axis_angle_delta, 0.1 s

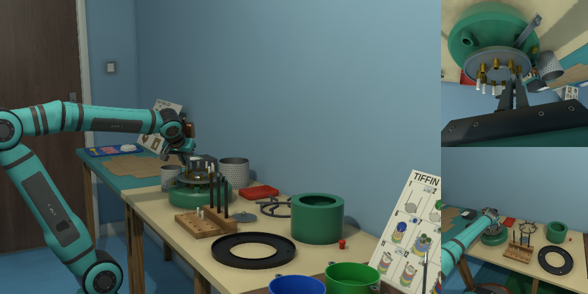R 462 -6 165, 58 29 -76, -44 90 0, 7. Camera -800 -1504 614, 68 71 -20, 72 -70 -2

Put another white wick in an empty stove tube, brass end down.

position: 0.0 0.0 -0.8; gripper: 0.0
